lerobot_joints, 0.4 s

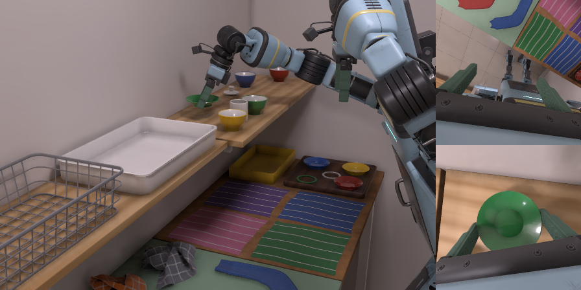R joints 131 17 -86 50 -93 87 29, 698 -170 414, 42 4 -91, 8 -100 0, 107. L joints 163 40 -86 101 -41 115 -106, 313 189 542, 0 0 -100, 0 -100 0, 110. Torso joints 448. Base. Camera 451 1475 842, 11 -94 -33, -99 -12 0
{"right_j1.pos": 131.5, "right_j2.pos": 16.7, "right_j3.pos": -86.3, "right_j4.pos": 49.7, "right_j5.pos": -93.3, "right_j6.pos": 87.4, "right_j7.pos": 28.7, "right_grip.pos": 97, "left_j1.pos": 162.8, "left_j2.pos": 39.8, "left_j3.pos": -85.8, "left_j4.pos": 100.7, "left_j5.pos": -40.5, "left_j6.pos": 114.9, "left_j7.pos": -105.9, "left_grip.pos": 100, "t1.pos": 448.0, "forward.pos": 0.0, "left.pos": 0.0, "turn_left.pos": 0.0}

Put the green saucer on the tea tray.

{"right_j1.pos": 135.3, "right_j2.pos": 28.6, "right_j3.pos": -88.1, "right_j4.pos": 62.9, "right_j5.pos": -90.3, "right_j6.pos": 89.3, "right_j7.pos": 30.9, "right_grip.pos": 93, "left_j1.pos": 163.2, "left_j2.pos": 39.7, "left_j3.pos": -85.7, "left_j4.pos": 100.4, "left_j5.pos": -40.4, "left_j6.pos": 115.2, "left_j7.pos": -105.8, "left_grip.pos": 100, "t1.pos": 446.4, "forward.pos": 0.0, "left.pos": 0.0, "turn_left.pos": 0.0}
